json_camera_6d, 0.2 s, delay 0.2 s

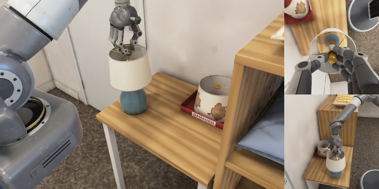R -61 -202 1044, 8 80 59, -81 39 -43, 22, tips 0 -21 175, 30 13 175, 0 24 178, -30 13 175. Camera 786, -7 -80 -59
{"arm": {"position": [-0.061, -0.202, 1.044], "rotation": [0.575, 0.451, -0.682, -0.814, 0.393, -0.427], "gripper": 0.022, "thumb": [0.000, -0.021, 0.175], "index": [0.030, 0.013, 0.175], "middle": [0.000, 0.024, 0.178], "ring": [-0.030, 0.013, 0.175]}}

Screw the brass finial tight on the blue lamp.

{"arm": {"position": [-0.062, -0.203, 1.043], "rotation": [-0.206, 0.593, -0.779, -0.976, -0.063, 0.210], "gripper": 0.007, "thumb": [0.000, -0.013, 0.172], "index": [0.030, 0.015, 0.177], "middle": [0.000, 0.013, 0.175], "ring": [-0.030, 0.015, 0.176]}}
